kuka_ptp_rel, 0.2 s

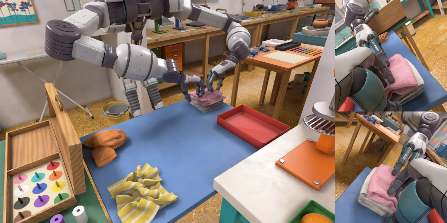R joints 106 43 -113 116 101 -20 -35, 528 39 70, 0 23 -97, 1 97 23, 44, tips 21 26 153, 30 90 155, 6 90 154. L joints 64 67 -61 115 111 -52 -64, 524 194 74, 0 -23 -97, 0 97 -23, 44, tips 21 -26 153, 30 -90 155, 6 -91 155. Torso joints 484. Base. Camera 1302 -621 585, -73 46 -51, 55 83 -5

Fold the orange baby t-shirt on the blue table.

R: PTP_REL {A1 1.04, A2 0.56, A3 0.56, A4 0.92, A5 0.22, A6 -1.16, A7 1.01}
R: GRIP(44.0)
L: PTP_REL {A1 0.56, A2 0.66, A3 0.74, A4 0.77, A5 0.51, A6 -0.75, A7 0.78}
L: GRIP(44.7)
